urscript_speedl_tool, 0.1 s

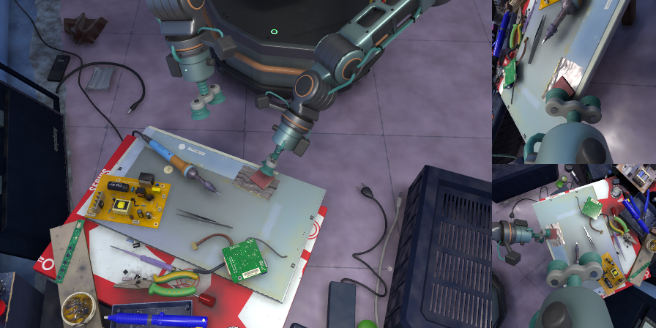R -65 587 494, 20 92 -33, -50 -20 -85, 40. L 43 810 511, -49 70 -52, 12 65 75, 40. Camera 825, 0 84 54, 100 0 0

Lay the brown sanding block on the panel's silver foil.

speedl(in_tool([0.000, 0.000, 0.000, 0.00, 0.00, 0.00]), a=5) # right
rq_move(0) # right
speedl(in_tool([0.003, -0.004, -0.073, 0.00, 0.00, 0.00]), a=5) # left
rq_move(0) # left
